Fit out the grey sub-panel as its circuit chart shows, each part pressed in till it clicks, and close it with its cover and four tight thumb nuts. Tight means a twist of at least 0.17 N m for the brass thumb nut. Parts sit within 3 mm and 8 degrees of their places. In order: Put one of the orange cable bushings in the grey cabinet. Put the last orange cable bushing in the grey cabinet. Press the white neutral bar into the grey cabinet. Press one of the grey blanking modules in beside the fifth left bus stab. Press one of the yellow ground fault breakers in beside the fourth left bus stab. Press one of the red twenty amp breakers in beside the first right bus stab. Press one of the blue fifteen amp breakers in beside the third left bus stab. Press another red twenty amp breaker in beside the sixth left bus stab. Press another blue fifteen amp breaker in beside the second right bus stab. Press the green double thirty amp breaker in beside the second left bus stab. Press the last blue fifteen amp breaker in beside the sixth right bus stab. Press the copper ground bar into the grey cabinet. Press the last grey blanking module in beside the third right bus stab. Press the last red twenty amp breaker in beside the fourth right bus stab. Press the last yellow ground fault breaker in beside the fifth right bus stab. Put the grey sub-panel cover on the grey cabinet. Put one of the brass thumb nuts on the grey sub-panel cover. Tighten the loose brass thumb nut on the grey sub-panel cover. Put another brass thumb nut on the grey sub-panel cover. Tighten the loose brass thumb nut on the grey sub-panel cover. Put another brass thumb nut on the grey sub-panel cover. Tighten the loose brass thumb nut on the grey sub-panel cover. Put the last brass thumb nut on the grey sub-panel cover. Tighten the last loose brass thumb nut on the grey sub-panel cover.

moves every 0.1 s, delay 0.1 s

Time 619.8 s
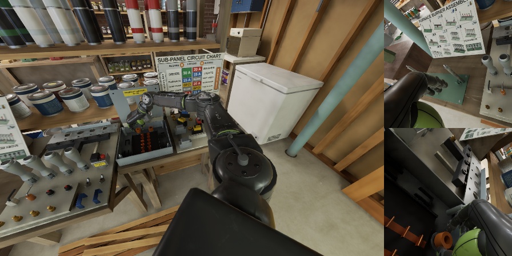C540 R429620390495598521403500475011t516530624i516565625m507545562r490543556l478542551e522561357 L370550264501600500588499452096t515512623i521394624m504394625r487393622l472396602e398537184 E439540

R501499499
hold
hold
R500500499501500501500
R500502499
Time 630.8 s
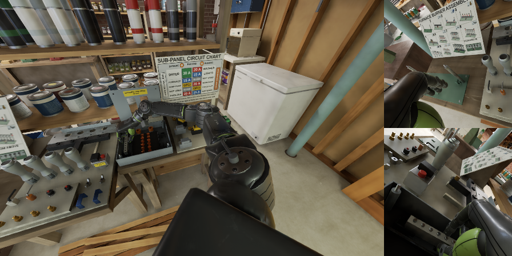C540 R421621367480598492407478470002t516535624i516559625m507545562r490543556l478541551e522572355 L370551265501600500588499452096t515512623i521394624m504394625r487393622l472396602e398537184 E439540

R500498499t500498500i500502500
R500497499t500497500i500503500
hold
R500497498
Rt500499500i499504501
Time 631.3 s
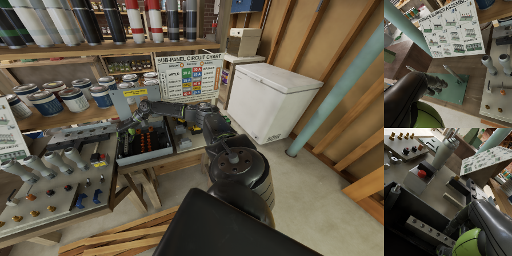C540 R421621367480598492407478470006t516532624i517560624m507545562r490543556l478541551e522571355 L369551265501600500588499452096t515512623i521394624m504394625r487393622l472396602e398537184 E439540

R500497498
Rt500499500i499505501
hold
Ri499505501
R500498497
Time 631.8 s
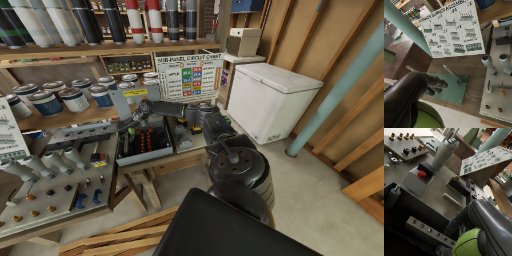C540 R421621367480598492407478470007t516531624i516561625m507545562r490543556l478541551e522571355 L369550264501600500588499452096t515512623i521394624m504394625r487393622l472396602e398537184 E439540

R501498495i499506501
R502499494501501500500
R502499494i500506500
R501499493
R501500494
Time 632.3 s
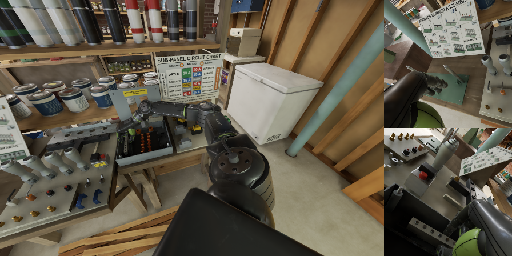C540 R421620365479598493407478470007t516531624i516562624m507545562r490543556l478541551e524571355 L369550264501600500588499452096t515512623i521394624m504394625r487393622l472396602e398537184 E439540

R501500494501500500500
R501500493t499497501i499505502m499498512r500497510l501498508
R502500493t500501500i500502501m499498511r500497509
R502500493501500499500t500506498i500497499m500500506r500499504l500499504
Rt500504499m500500497r500500497l500500498
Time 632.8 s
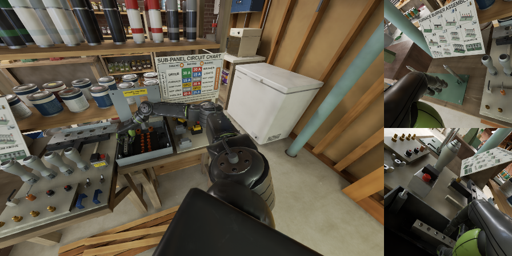C540 R422620364479598493407478471006t515532624i516563625m506543571r490540564l479539557e526571355 L369551264501600500588499452096t515512623i521394624m504394625r487393622l472396602e398537184 E439540

Rt499495501i499503501m500500502r500500502l500500502
Rt499493501m500500502r500500502l500500502
Rt500502500i500501501m500501503r500500503 L501499499
Rt501509498i501494498m500501499r500500498l500500498
Rt502514496i502489496m500500497r500500497
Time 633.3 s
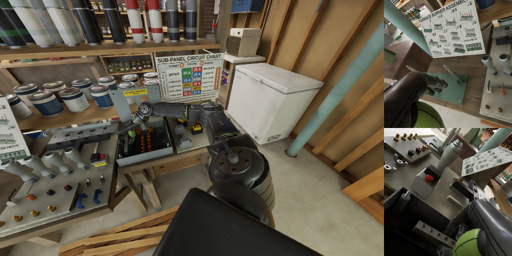C540 R422621363480598494407479471006t515532624i515562625m506543573r490540565l478539559e526570356 L370551265501600500588499452096t515512623i521394624m504394625r487393622l472396602e398537184 E439540

Rl501501497
Rt501511497m500500497r500500497
Rm500500497r500500497l501501498
Rm500500497l500500498
Rm500500497r500501497l500500498
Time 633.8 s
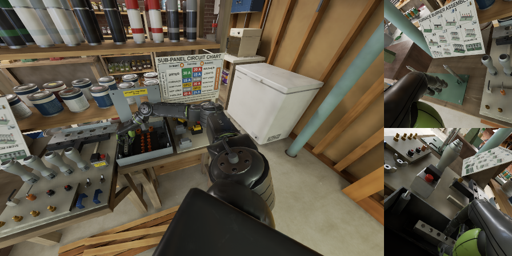C540 R423621363480598494407479471001t516536623i516560624m507544569r490540561l479540555e526570356 L370551265501600500588499452096t515512623i521394624m504394625r487393622l472396602e398537184 E439540

hold
R500498499499500498500m500500497r500501498l500501498
R498496500499499494500
R498495500499499492500i501490497m500501498r499501498l500501498
R498495500499499494500
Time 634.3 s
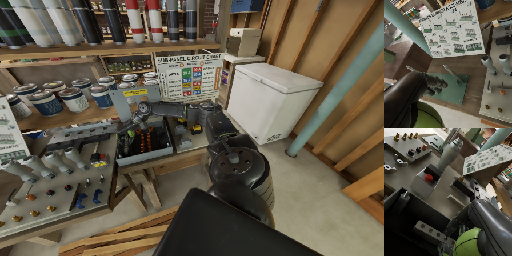C540 R422620363484598493406482470001t516536624i516560624m507544564r490541557l478541552e524570356 L370551265501600500588499452096t515512623i521394624m504394625r487393622l472396602e398537184 E439540

hold
R499498499500500499500
hold
hold
hold
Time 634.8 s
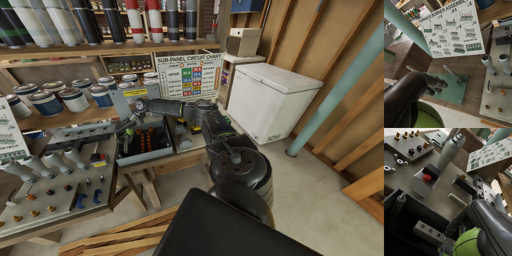C540 R422619364490599492405488470002t515536624i516560624m507545563r490542556l478542551e521569355 L370551265501600500588499452096t515512623i521394624m504394625r487393622l472396602e398537184 E439540

R500498498502500501500
R501498497503500501500t501512496m500500499r500501500
R501499497
R500500498
R500501499
